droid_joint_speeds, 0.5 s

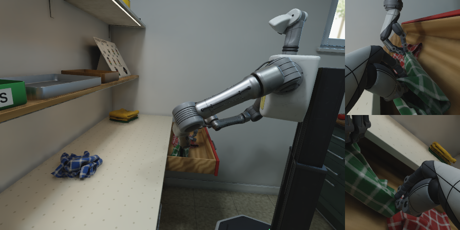R joints 8 40 -44 104 1 -39 46, 569 -224 768, 20 8 -98, 93 29 22, 0, tips 18 44 134, 25 59 136, 6 56 135, -11 52 132. L joints 55 35 -99 87 -8 -4 57, 556 -42 785, 22 -23 -95, -13 96 -26, 0, tips 18 -48 132, 25 -62 133, 6 -59 137, -11 -60 132. Torso joints 801. Base. Camera 164 1074 1313, 38 -89 -26, -91 -41 7

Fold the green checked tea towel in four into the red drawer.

[-0.05, 0.03, -0.05, -0.04, -0.04, 0.06, 0.04, 1.00, 0.000, 0.000, 0.000, 0.000, 0.000, 0.000, 0.000, 0.000, 0.000, 0.000, 0.000, 0.000, -0.11, -0.07, 0.02, -0.08, -0.01, 0.00, -0.03, 1.00, 0.000, 0.000, 0.000, 0.000, 0.000, 0.000, 0.000, 0.000, 0.000, 0.000, 0.000, 0.000, 0.002, 0.000, 0.000, 0.000]
